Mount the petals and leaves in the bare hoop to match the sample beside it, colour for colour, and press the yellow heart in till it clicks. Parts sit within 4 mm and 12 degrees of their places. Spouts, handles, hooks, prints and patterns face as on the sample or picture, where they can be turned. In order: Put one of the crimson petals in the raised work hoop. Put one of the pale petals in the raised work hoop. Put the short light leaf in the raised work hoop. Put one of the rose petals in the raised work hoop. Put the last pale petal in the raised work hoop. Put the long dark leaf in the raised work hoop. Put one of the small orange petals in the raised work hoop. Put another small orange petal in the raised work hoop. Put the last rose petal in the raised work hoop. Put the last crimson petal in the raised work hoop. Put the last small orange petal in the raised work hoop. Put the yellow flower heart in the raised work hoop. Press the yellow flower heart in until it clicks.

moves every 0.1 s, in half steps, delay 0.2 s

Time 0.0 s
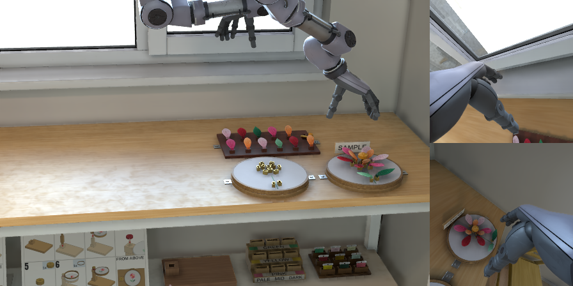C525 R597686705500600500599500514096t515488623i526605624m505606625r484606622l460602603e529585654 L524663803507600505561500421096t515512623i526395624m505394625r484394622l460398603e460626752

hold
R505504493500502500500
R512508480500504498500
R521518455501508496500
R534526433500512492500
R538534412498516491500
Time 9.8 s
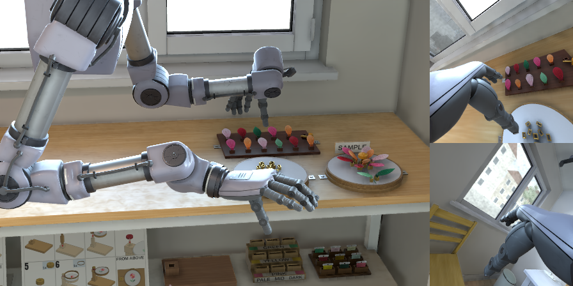C525 R538676546567571480567430476096t515488623i526605624m505606625r484606622l460602603e407657544 L532697727508600504550500414096t515512623i526395624m505394625r484394622l460398603e462661685

Lr504558455l512561479
Lr502536451l509546455
Ll503518457
Lr500501489
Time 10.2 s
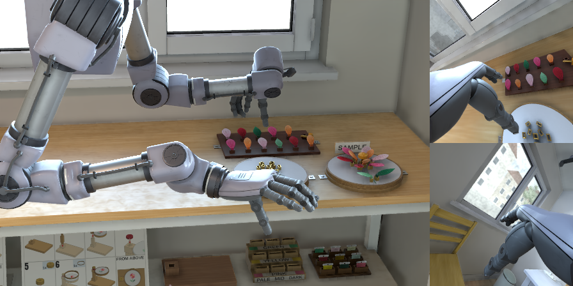C525 R538676546567571480567430476096t515488623i526605624m505606625r484606622l460602603e407657544 L532697727508600504550500414096t515512623i526395624m505394625r489451600l470444604e462661685

Lr500500495l500500493
L500500502500502500500t500498501i500502501m500502500r500499496
L498502508500510500500t500494501i499505501m500506500l500500499
L496506520500522502500t500492501i499508501m500509500
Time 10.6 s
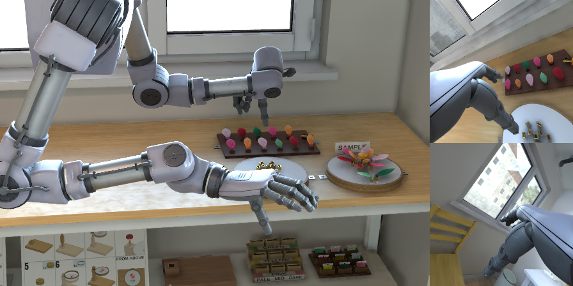C525 R538676546567571480567430476096t515488623i526605624m505606625r484606622l460602603e407657544 L532697727508600504550500414096t515512623i526395624m505394625r489461569l473462561e462661685

L493508533499536504500t500490501i499510500m500510500
L495510544499548506500t500490500i499510500m500510500
L494510550499554506500t500489500i499510500m500511500
L494512550499558506500t500489500i499510500m500511500
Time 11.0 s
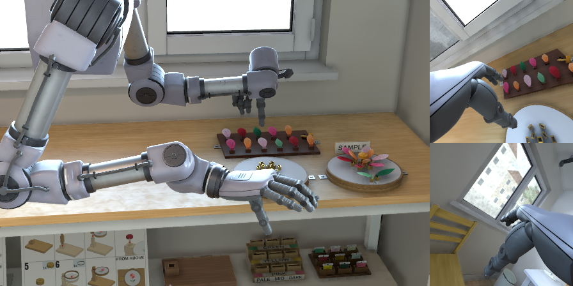C525 R538676546567571481567430476096t515488623i526605624m505606625r484606622l460602603e407657544 L531698731507600503538500407085t515503624i525404626m505403625r489460566l473462560e457661689

L494512552499560506500t500489500i499510500m500511500
L494512552499558504500t500489500i499510500m500511500
L493512554501560504500t500490500i499510500m500511500
L494512552501560504500t500491500i500505500m500505500
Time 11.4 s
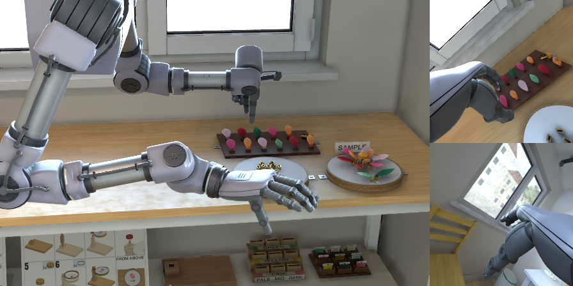C525 R538676546567571481567430476096t515488623i526605624m505606625r484606622l460602603e407657544 L530701741502600500498500400057t515490625i524417626m505417625r489460566l473462560e447656701

L494512550501560504500t500498500i500505500m500505500
L494512552503560505500t500497500
L494512552503558505500t500496499i500504499m500503499r500500499l500500499
L494512552503558505500t499500500i500501500m500501500r500501500
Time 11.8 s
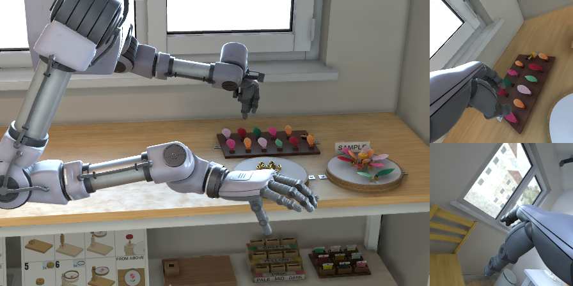C525 R538676546567571481567430476096t515488623i526605624m505606625r484606622l460602603e407657544 L529703751499600501457500410037t515479625i523426626m505427625r489460566l473462560e437646716

L494512552504560503500t499500500r500501500
L491512553504560503500t500501500r500500501
L491512553505560503500r500499500l500500501
L494512552506558501500
